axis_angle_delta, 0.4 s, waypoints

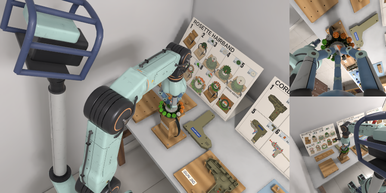R 370 115 1023, 0 0 -100, 49 -87 0, 16, tips 0 -16 146, 14 8 146, -13 8 146. Base. Camera -145 -451 1959, 36 53 -76, 83 -56 0

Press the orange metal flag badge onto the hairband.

position: 0.0 0.0 0.0; rotation: -0.59 0.81 0.01 0.4; gripper: 1.2; thumb: 0.0 0.1 -0.1; index: -0.1 -0.1 -0.1; middle: 0.1 -0.1 -0.1
base: 0.0 0.0 0.0
